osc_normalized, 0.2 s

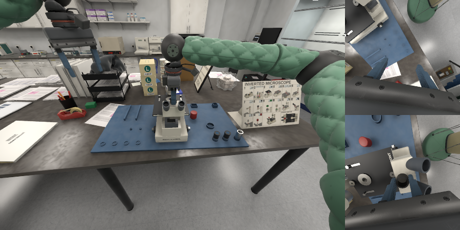R 620 -16 1156, 3 -1 -100, -100 -1 -3, 32. L 579 295 1302, 0 0 -100, -73 69 0, 76. Base. Head -1 36. Camera 151 1 1421, 80 -2 -60, -3 -100 0

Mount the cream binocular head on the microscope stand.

[-0.022, 0.050, -0.019, 0.009, 0.036, 0.011, 1.00, -0.002, -0.002, 0.001, 0.000, 0.000, 0.000, -0.39, 0.000, 0.000, 0.000, 0.000, 0.000]
